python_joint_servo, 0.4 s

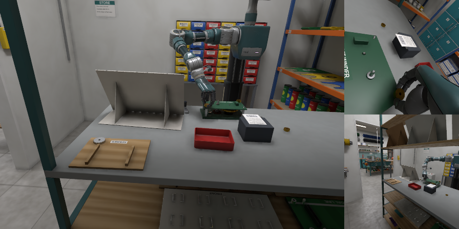R joints 81 80 -102 97 -78 34 153, 508 -354 85, 0 0 -100, 82 57 0, 18, tips 15 30 124, 24 62 124, 6 64 125, -10 40 62, -21 40 56. Torso joints 764. Base. Camera 1528 -601 455, -92 5 -39, 5 100 2
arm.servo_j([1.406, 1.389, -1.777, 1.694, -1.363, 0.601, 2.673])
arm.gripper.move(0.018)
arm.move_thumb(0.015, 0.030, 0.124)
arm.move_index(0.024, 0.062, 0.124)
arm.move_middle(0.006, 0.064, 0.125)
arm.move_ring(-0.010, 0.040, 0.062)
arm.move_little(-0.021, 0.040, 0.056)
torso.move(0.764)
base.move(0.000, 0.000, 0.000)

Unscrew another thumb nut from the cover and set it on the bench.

arm.servo_j([1.410, 1.385, -1.775, 1.693, -1.369, 0.605, 2.681])
arm.gripper.move(0.004)
arm.move_thumb(0.016, 0.041, 0.121)
arm.move_index(0.022, 0.058, 0.124)
arm.move_middle(0.006, 0.056, 0.123)
arm.move_ring(-0.010, 0.041, 0.058)
arm.move_little(-0.021, 0.041, 0.053)
